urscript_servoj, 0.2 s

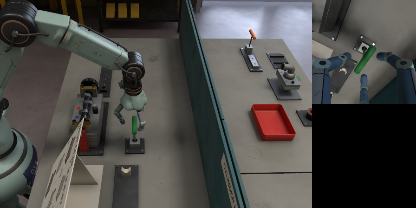R joints -5 20 98 -1 55 6, 483 37 152, 0 -1 -100, 100 -1 0, 66, tips 0 -41 147, 35 20 146, -35 20 146. Torso joints 285. Base. Camera 497 -758 977, 6 73 -68, 100 -6 3
servoj([-0.0799, 0.3408, 1.7111, -0.0185, 0.9673, 0.1010])
rq_move(137)
set_thumb([0.000, -0.041, 0.147])
set_index([0.035, 0.020, 0.146])
set_middle([-0.035, 0.020, 0.146])
set_torso([0.285])
set_base([0.000, 0.000, 0.0000])

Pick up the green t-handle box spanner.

servoj([-0.0782, 0.3618, 1.7265, -0.0189, 0.9304, 0.1002])
set_thumb([0.000, -0.042, 0.146])
set_index([0.036, 0.020, 0.146])
set_middle([-0.036, 0.020, 0.146])
